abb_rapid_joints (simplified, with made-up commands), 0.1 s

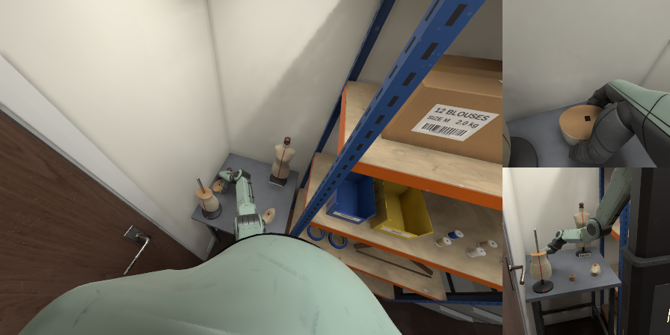R joints -28 27 47 42 -49 -32, 554 415 36, -29 28 -92, 68 73 0, 74, tips 20 11 149, 28 102 150, 5 106 150, -16 102 146. Torso joints 722. Base. Head 21 52. Camera 100 27 975, 57 22 -79, 36 -93 0
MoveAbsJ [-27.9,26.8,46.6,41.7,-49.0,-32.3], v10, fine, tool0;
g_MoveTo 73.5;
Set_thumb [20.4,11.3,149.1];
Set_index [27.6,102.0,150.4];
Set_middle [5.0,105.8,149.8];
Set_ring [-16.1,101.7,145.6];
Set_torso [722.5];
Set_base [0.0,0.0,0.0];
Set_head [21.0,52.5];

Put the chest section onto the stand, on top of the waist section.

MoveAbsJ [-27.9,26.7,46.6,41.7,-49.0,-32.3], v10, fine, tool0;
g_MoveTo 58.8;
Set_thumb [20.3,38.4,146.0];
Set_index [26.4,86.7,149.3];
Set_middle [5.0,92.6,148.7];
Set_ring [-16.1,96.7,145.5];
Set_base [0.1,0.0,0.0];
